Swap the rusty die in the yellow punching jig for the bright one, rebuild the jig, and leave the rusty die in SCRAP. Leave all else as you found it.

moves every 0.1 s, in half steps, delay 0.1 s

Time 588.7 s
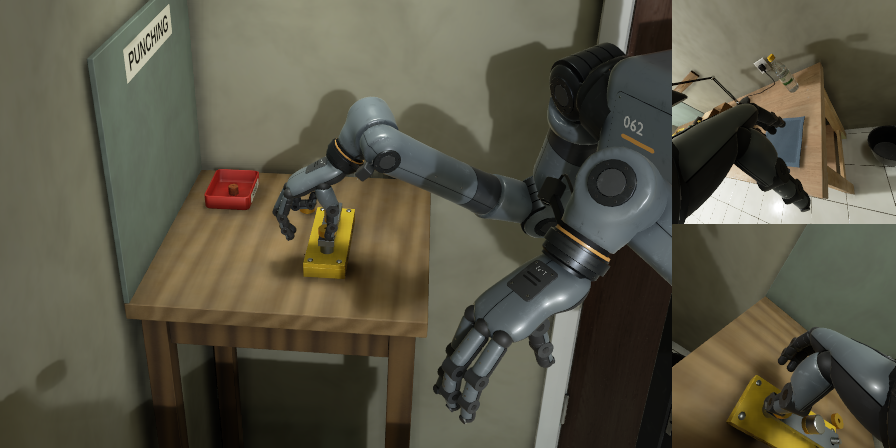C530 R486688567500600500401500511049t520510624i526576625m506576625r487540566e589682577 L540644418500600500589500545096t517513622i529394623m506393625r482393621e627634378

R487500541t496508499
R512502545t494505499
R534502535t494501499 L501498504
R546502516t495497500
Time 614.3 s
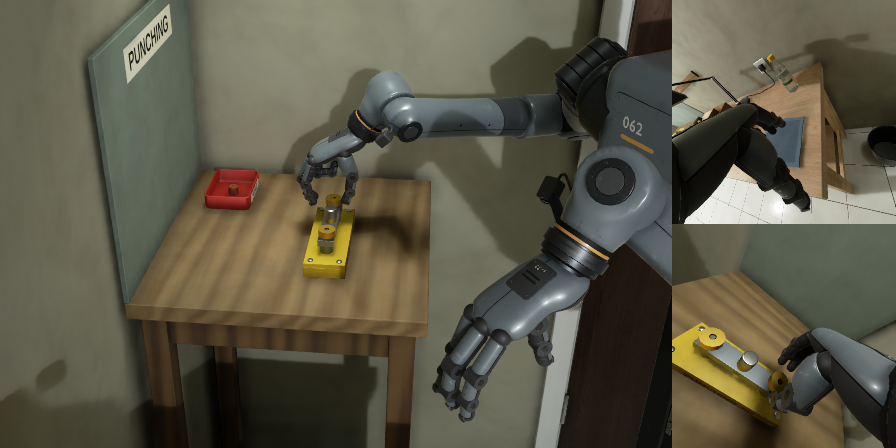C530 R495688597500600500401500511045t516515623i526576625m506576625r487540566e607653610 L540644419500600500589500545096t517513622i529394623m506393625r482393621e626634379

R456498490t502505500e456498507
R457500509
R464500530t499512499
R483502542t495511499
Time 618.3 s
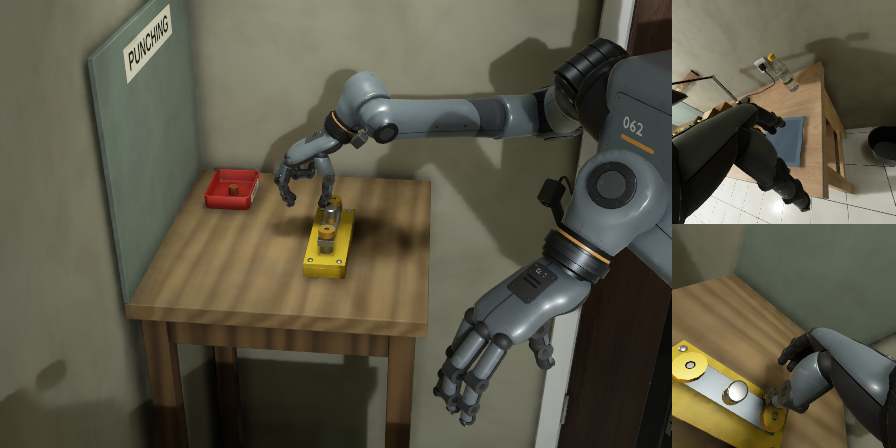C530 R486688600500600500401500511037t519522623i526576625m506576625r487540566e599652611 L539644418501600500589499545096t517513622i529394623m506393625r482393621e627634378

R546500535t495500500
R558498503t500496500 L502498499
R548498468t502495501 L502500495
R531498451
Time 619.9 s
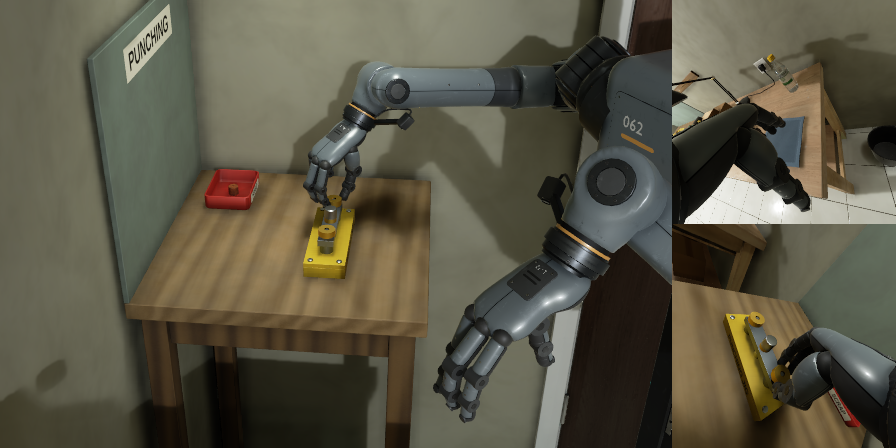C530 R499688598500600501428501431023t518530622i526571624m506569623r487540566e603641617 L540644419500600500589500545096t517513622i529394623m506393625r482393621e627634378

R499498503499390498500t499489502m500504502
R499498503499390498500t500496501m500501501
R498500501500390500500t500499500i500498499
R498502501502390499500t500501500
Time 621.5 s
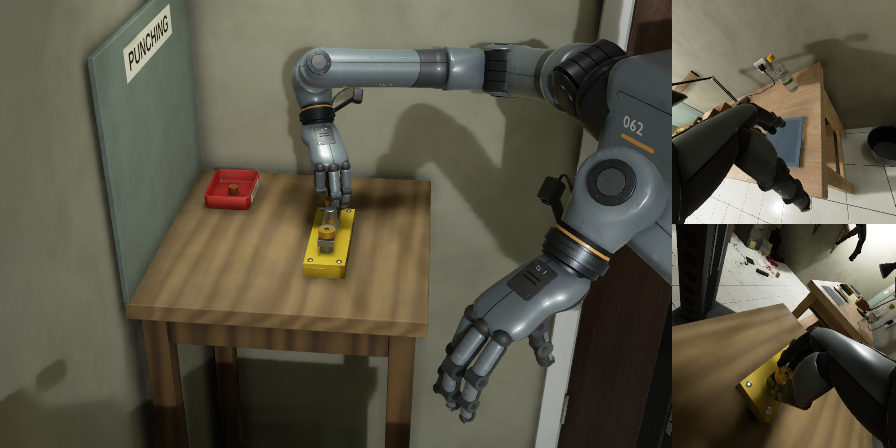C530 R499688599500600500517500401025t517529623i526570624m506572624r487540566e575635617 L540644419501600500589500545096t517513622i529394623m506393625r482393621e627634379

R501500502499606503500t506543474i498472490m500473488r500500497
R497500503499608503500r500500497e599506503
R495500504501606502500t507541474i498473489m500472487r500500497
R495500504501600502500t507538478i498475491m500474489r500500497e578518487
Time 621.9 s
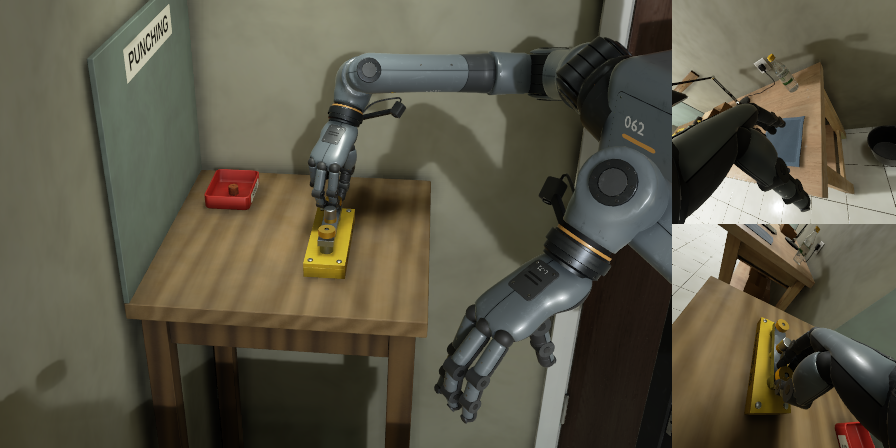C530 R500688598501600500442501418017t517535621i525567624m506570624r487540562e596637619 L540644418500600500589500545096t517513622i529394623m506393625r482393621e627634379

R493498505501594502500t505534482i498478492m500478491r500500497e565534479
R493498505501590502500t504528487i499482494m500481493e548532479
R493498505501588502500t502522491i499486496m500485495r500501497
R495498504501590502500t501516494i499490497m500489496
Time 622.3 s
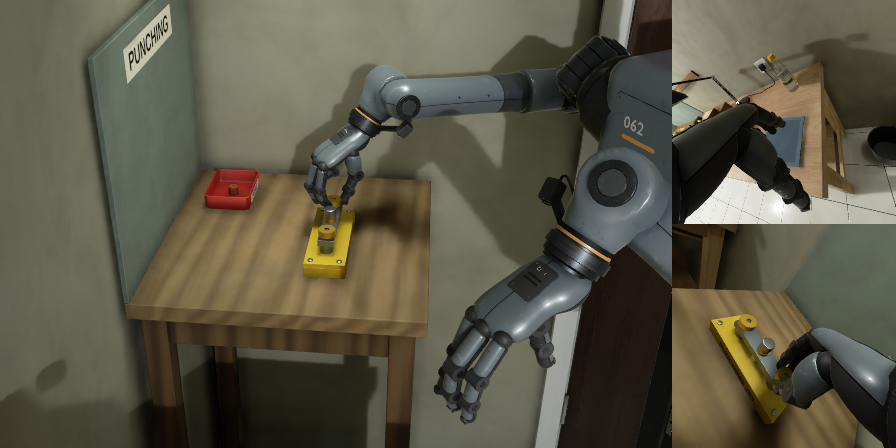C530 R499688597501600500402501482018t518533622i525566624m506569624r487541558e611644614 L540644418500600500589500545096t517513622i529394623m506393625r482393621e627634378

R496500506501596502500t500511496i499493498m500492497 L497500503
R496500506501602502500t500508498i500494499m500493498r500501499
R496498506503606501500t500511497
R498500505502608499500t500518494i499491497m500490496r500501500e428550477
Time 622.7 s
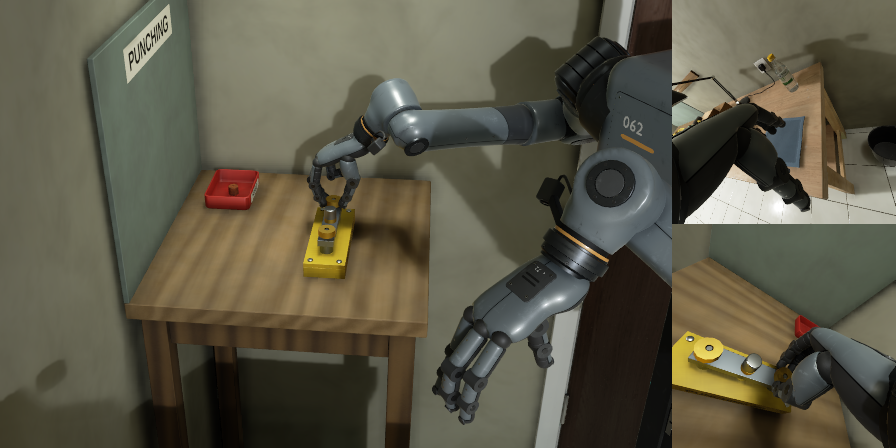C530 R499688597500600499411501545020t518531622i525566624m506568624r487542557e609654609 L539644418501600500589500545096t517513622i529394623m506393625r482393621e627634379

R498500505500604500500t501520493i499490497r500501500e415536481 L501498502
R498498505502586499500t501522492i499489497m500488496
R499498504502564499500t501525491i499488497m500487496
R502498506502548499500t502526490i499488496
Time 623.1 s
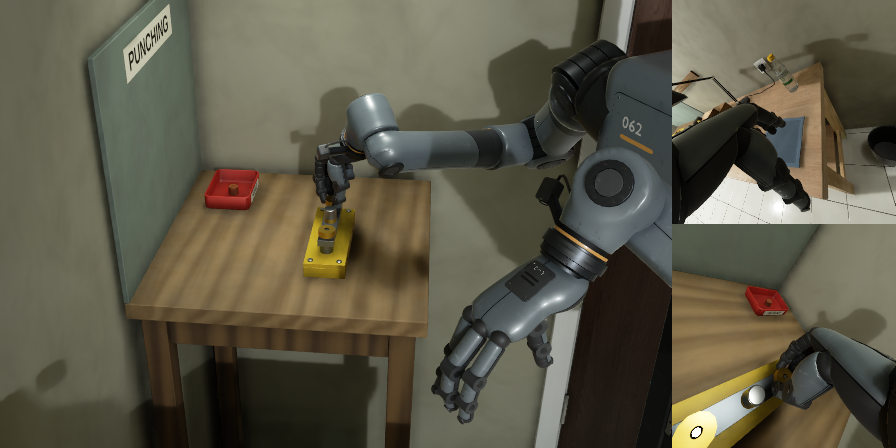C530 R498688597500600500464500593019t517531623i525565624m506567624r486543557e590665602 L539644418501600500589500545096t517513622i529394623m506393625r482393621e626634378

R502498506502534499500t502523492i499489497m500488496
R504498505500520500500t501519494i499492498m500490497
R504498505500508500500t501516495i500494498m500492497
Rt501513497i500495499m500494498
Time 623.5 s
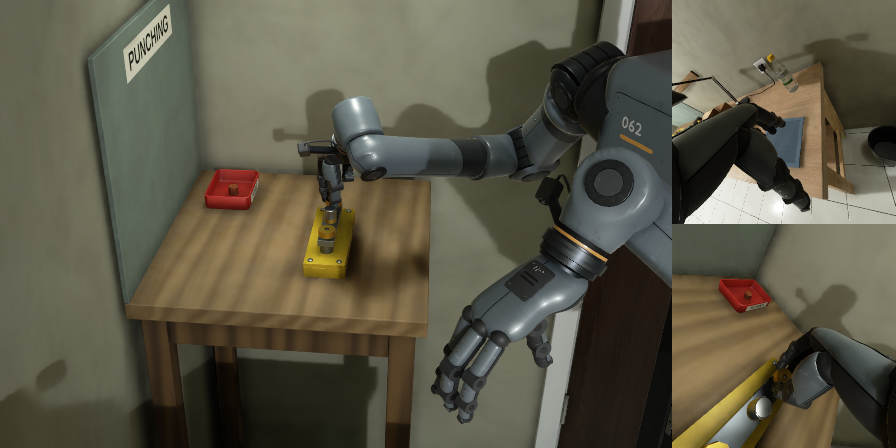C530 R498688597500600500480500598019t517530623i525565624m506567625r486543557e586667600 L539644418501600500589500545096t517513622i529394623m506393625r482393621e626634378

Rt500510497i500497499m500496498
Rt500507498i500498499m500497499
Rt500503500i500499500m500499500
Rt500500499i500501500m500501500
Rt500499500
R503500501i500502500m500502500
Rt499499500i500502500m500503500
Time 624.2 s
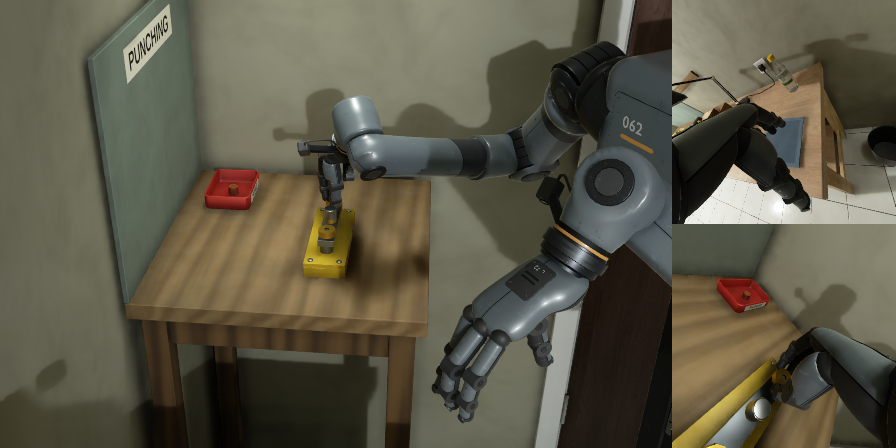C530 R498688597500600500480500598024t518527623i525566624m506568625r486543557e586667599 L539644419501600500589500545096t517513622i529394623m506393625r482393621e626634379

Rt499496500i500505500m500504500r500499502
Rt499495500m500502500r500499505
Rm500501500r500498506
Rr500498506
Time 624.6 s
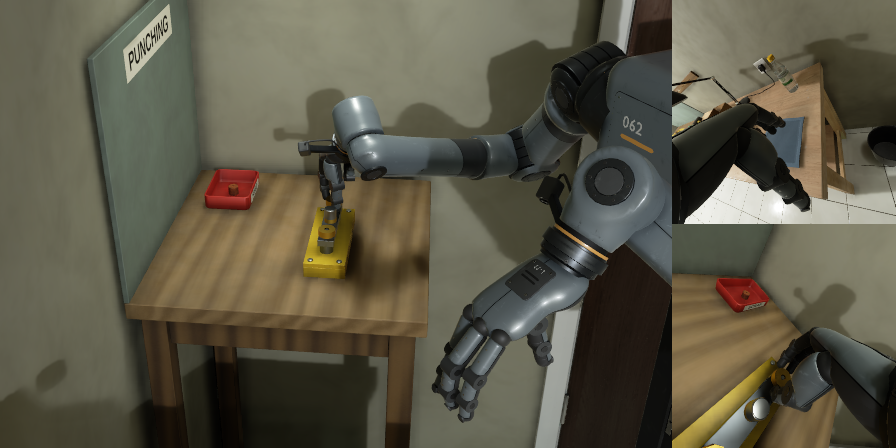C530 R498688598500600500480500598032t517523623i526571624m506572625r487542560e586667599 L539644419501600500589500545096t517513622i529394623m506393625r482393621e626634379

Rr500499505
hold
R500496500r500500502e499490509
R499478503e494468530
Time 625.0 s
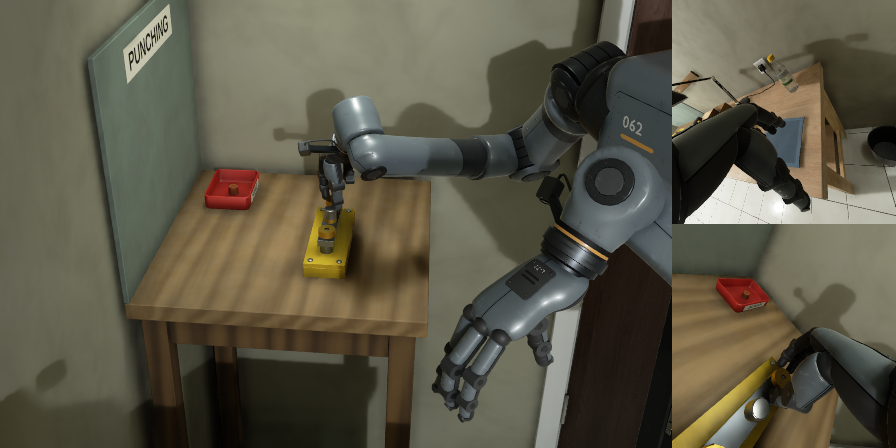C530 R498688597500600500480500598034t517521623i526572624m506572625r487540566e586666600 L539644419501600500589500545096t517513622i529394623m506393625r482393621e626634379

R501456502500498500500e490426561
R504438499500478500500e505422562
R509424495500454500500e529446541
R521420488498430501500e557466524
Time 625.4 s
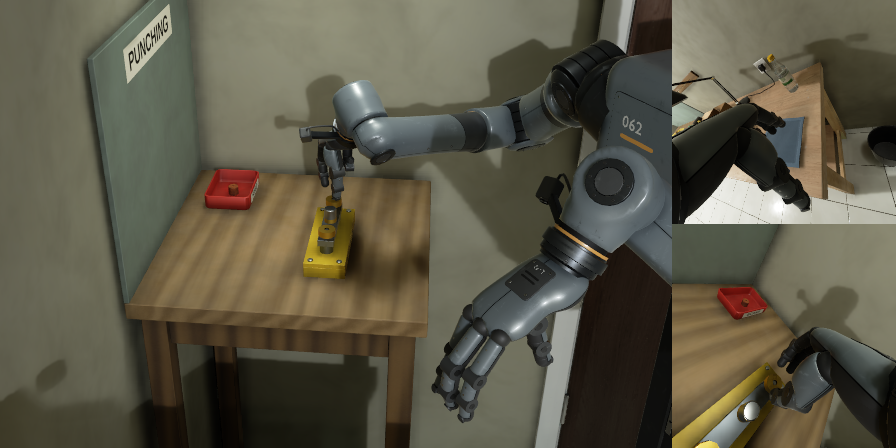C530 R498678597500600500468500595034t517521623i526572624m506572625r487540567e587653611 L539644419501600500589500545096t517513622i529394623m506393625r482393621e627634379

R530426483500418500500e576476517
R527450486500436500500e562488508
R516474492500460500500
R509488495500470500500
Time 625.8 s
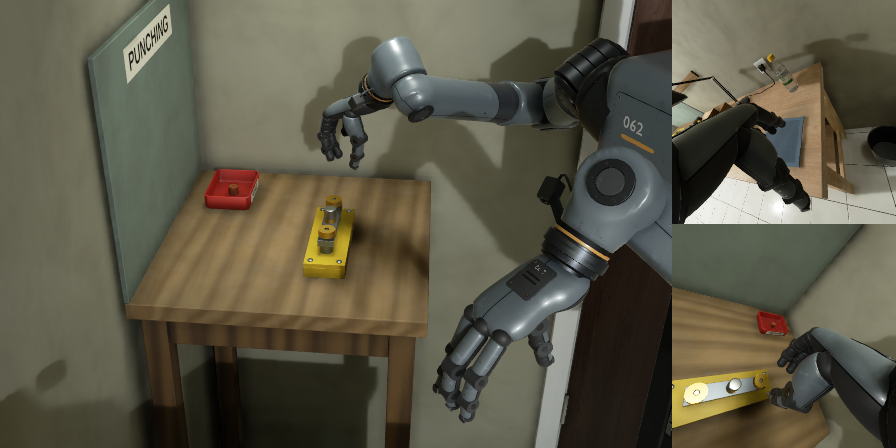C530 R503665594500600500429500570034t517521623i526572624m506572625r487540567e598649613 L540644419500600500589500545096t517513622i529394623m506393625r482393621e626634378

R507488495500472500500e518532479
R509484497501474502500e488600430
R509484495501474502500e446654373
R507488491502470499500e416646341
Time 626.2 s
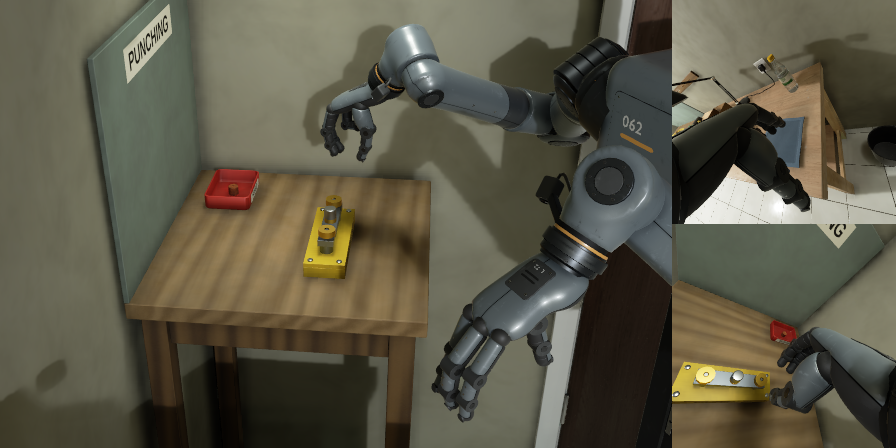C530 R506661594499600500414499551034t517521623i526572624m506572625r487540567e597668598 L540644419500600500589500545096t517513622i529394623m506393625r482393621e626634379

R511486488501454497500e399604336
R513484489501438497500e408554373
R513488493502448499500e444518439
R508494499502476499500e479502484
